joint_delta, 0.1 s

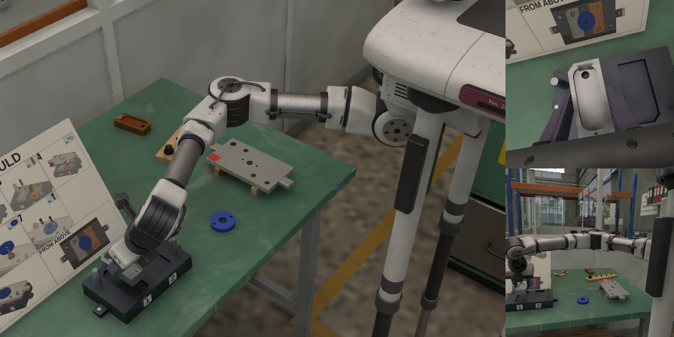R joints -29 93 -93 86 -116 99 113, 538 549 894, 53 2 -85, 2 -100 -1, 44. Torso joints 604. Base. Camera -254 1119 1935, 48 -60 -64, -78 -62 0

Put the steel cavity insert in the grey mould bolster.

R492493494491496497502490 B500500500
